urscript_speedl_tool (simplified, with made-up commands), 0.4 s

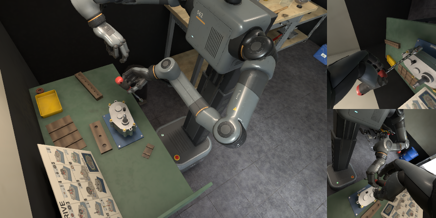R -137 561 649, 0 100 0, 87 0 -50, 46, tips 17 16 124, 26 78 125, 6 78 124, -13 40 67. L -91 696 586, -67 55 -50, 51 -15 -85, 15, tips 17 -28 124, 25 -60 124, 6 -59 124, -14 -61 120. Base. Camera 1807, 8 82 57, 99 -10 0

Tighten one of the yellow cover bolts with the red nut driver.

right: speedl(in_tool([-0.013, 0.023, 0.013, -0.01, 0.00, -0.58]), a=5)
right: rq_move(133)
right: set_thumb([0.000, 0.000, 0.000])
right: set_index([0.000, 0.000, 0.000])
right: set_middle([0.000, 0.000, 0.000])
right: set_ring([0.000, 0.000, 0.000])
left: speedl(in_tool([-0.021, -0.080, 0.002, -0.08, -0.66, -0.15]), a=5)
left: rq_move(255)
left: set_thumb([0.000, 0.000, 0.000])
left: set_index([0.000, 0.000, 0.000])
left: set_middle([0.000, 0.000, 0.000])
left: set_ring([0.000, 0.000, 0.000])
set_base([0.000, 0.000, 0.000])
